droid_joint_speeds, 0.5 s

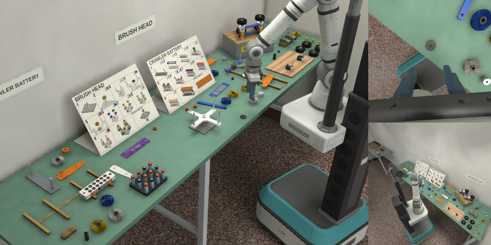R joints -58 9 131 0 40 -3, 259 311 138, 1 0 -100, 87 -49 0, 48. Torso joints 416. Base. Camera -1015 1604 1239, 66 -48 -58, -58 -81 0

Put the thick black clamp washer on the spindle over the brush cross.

[0.01, 0.07, -0.03, 0.01, -0.03, -0.73, 0.56, 0.000, 0.000, 0.000, 0.000]
